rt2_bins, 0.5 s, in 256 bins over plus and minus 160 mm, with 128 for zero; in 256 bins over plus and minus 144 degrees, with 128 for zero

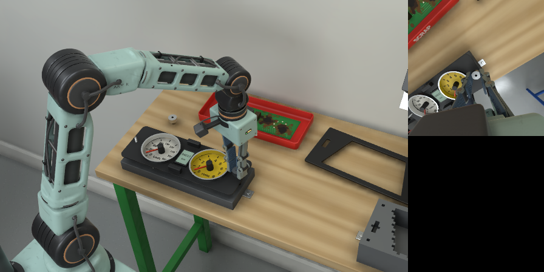R 434 -149 60, -1 0 -100, -22 -98 0, 22. Base. Camera -358 -755 1163, 53 47 -70, 59 -80 -9

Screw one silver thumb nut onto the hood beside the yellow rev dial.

0 128 128 129 128 128 75 232 128 128 128
